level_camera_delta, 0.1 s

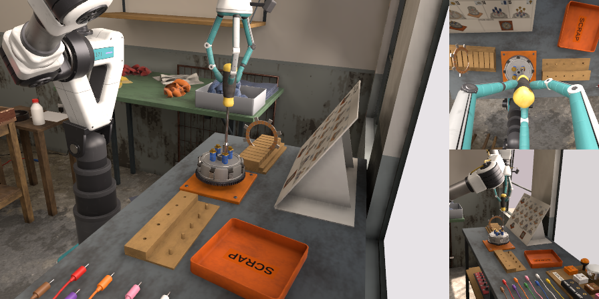R 21 180 846, -1 100 -2, -79 -2 -62, 26, tips 0 -20 199, 15 9 197, -18 11 199. Base. Camera 482, 2 40 92, 100 -4 0

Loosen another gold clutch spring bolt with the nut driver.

R500487501500503500485t499519495i486493495m527479487 B500500500
